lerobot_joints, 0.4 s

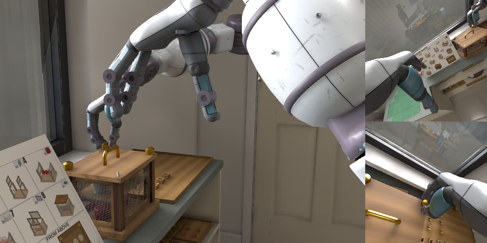R joints 134 22 -106 92 70 -73 84, 831 34 188, -4 2 -100, 99 -15 -4, 17, tips 20 38 153, 34 75 155, 8 75 155. L joints 12 79 64 121 90 -103 19, 460 546 410, 0 1 -100, -100 2 0, 119, tips 21 14 152, 30 -130 154, 6 -130 154. Torso joints 429. Base. Camera 230 1171 543, 30 -93 -23, -95 -31 0
{"right_j1.pos": 134.0, "right_j2.pos": 21.9, "right_j3.pos": -106.5, "right_j4.pos": 91.8, "right_j5.pos": 69.8, "right_j6.pos": -72.6, "right_j7.pos": 84.0, "right_grip.pos": 14, "right_thumb_x.pos": 20.4, "right_thumb_y.pos": 38.0, "right_thumb_z.pos": 153.4, "right_index_x.pos": 34.0, "right_index_y.pos": 75.5, "right_index_z.pos": 155.5, "right_middle_x.pos": 8.4, "right_middle_y.pos": 74.7, "right_middle_z.pos": 154.5, "left_j1.pos": 12.1, "left_j2.pos": 78.5, "left_j3.pos": 64.3, "left_j4.pos": 120.6, "left_j5.pos": 90.0, "left_j6.pos": -102.8, "left_j7.pos": 19.4, "left_grip.pos": 100, "left_thumb_x.pos": 21.4, "left_thumb_y.pos": 13.5, "left_thumb_z.pos": 151.9, "left_index_x.pos": 29.9, "left_index_y.pos": -129.6, "left_index_z.pos": 153.6, "left_middle_x.pos": 5.8, "left_middle_y.pos": -130.1, "left_middle_z.pos": 154.5, "t1.pos": 428.7, "forward.pos": 0.0, "left.pos": 0.0, "turn_left.pos": 0.0}

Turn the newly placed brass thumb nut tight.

{"right_j1.pos": 133.9, "right_j2.pos": 9.9, "right_j3.pos": -107.3, "right_j4.pos": 78.1, "right_j5.pos": 79.5, "right_j6.pos": -99.1, "right_j7.pos": 123.4, "right_grip.pos": 1, "right_thumb_x.pos": 22.2, "right_thumb_y.pos": 48.4, "right_thumb_z.pos": 150.8, "right_index_x.pos": 33.1, "right_index_y.pos": 68.5, "right_index_z.pos": 153.3, "right_middle_x.pos": 8.7, "right_middle_y.pos": 70.4, "right_middle_z.pos": 152.9, "left_j1.pos": 12.4, "left_j2.pos": 78.8, "left_j3.pos": 64.6, "left_j4.pos": 120.4, "left_j5.pos": 90.3, "left_j6.pos": -103.0, "left_j7.pos": 19.5, "left_grip.pos": 100, "left_thumb_x.pos": 21.4, "left_thumb_y.pos": 13.5, "left_thumb_z.pos": 151.9, "left_index_x.pos": 29.9, "left_index_y.pos": -129.6, "left_index_z.pos": 153.6, "left_middle_x.pos": 5.8, "left_middle_y.pos": -130.1, "left_middle_z.pos": 154.5, "t1.pos": 425.5, "forward.pos": 0.1, "left.pos": 0.1, "turn_left.pos": 0.0}
